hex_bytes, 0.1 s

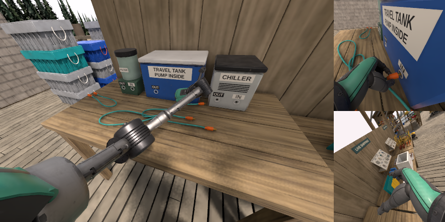R 462 -104 18, 33 39 86, 92 7 -38, 96, tips 15 -12 123, 21 106 124, 4 106 125, -13 107 122, -28 104 102. L 82 365 576, 19 81 55, 94 1 -34, 3, tips 16 -35 124, 15 -62 126, 6 -45 63, -10 -43 55, -22 -42 51. Base. Head 20 30. Camera 425, -3 62 78, 100 5 0

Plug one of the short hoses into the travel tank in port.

80080080080080080000080080080080080080080080080080080080080080080081C80A80F800800800FFF800800800800800800800800800800800800800800800800800800800800
